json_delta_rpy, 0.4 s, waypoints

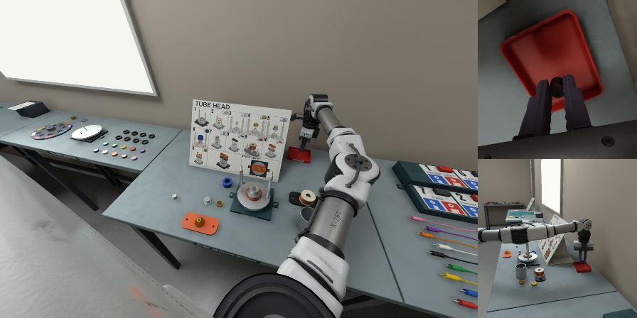R 928 56 58, -1 -1 -100, 100 -2 -1, 14. Base. Camera 243 39 544, 65 35 -68, 47 -88 0

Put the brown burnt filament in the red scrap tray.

{"arm": {"position": {"x": -0.6, "y": 1.4, "z": -12.4}, "grip": 0.00}, "base": {"forward": 0.0, "left": -0.1, "turn_left": 0.0}}
